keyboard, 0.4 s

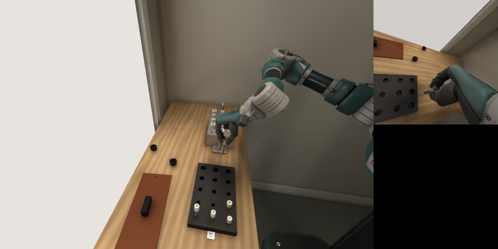R 132 419 482, 0 100 1, -73 0 69, 8, tips 15 33 124, 24 54 125, 5 58 125, -10 43 56, -22 42 51. Base. Camera 1439, -1 59 81, 100 1 0

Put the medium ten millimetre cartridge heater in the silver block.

> d27 r8 w88 e4 x8
